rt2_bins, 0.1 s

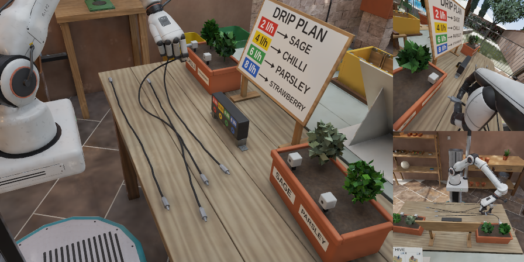R 609 335 132, 18 3 -98, 11 -99 -1, 0, tips 25 50 154, 27 80 156, 9 64 89, -14 60 79, -31 60 72. Base. Camera 211 -817 683, 31 75 -59, 92 -38 0

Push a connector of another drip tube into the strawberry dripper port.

0 134 124 126 127 128 122 255 128 128 128 128 128 128 128 128 128 128 128 128 128 128 128 128 128 128
